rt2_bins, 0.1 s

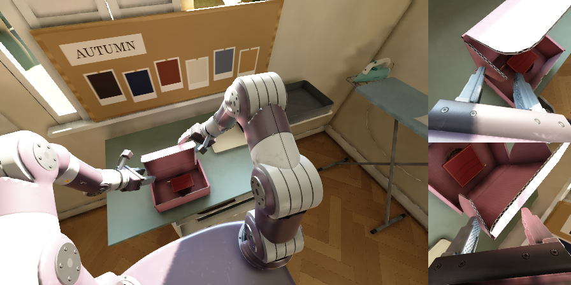R 492 -110 1035, 35 53 -78, 28 73 62, 75. L 449 88 981, 36 -52 -78, -83 -56 -1, 51. Base. Head -22 51. Camera 13 -28 1643, 58 -23 -78, -37 -93 0

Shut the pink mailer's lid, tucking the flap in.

0 127 128 127 127 127 131 52 127 128 128 128 127 128 119 128 128 128 128 128
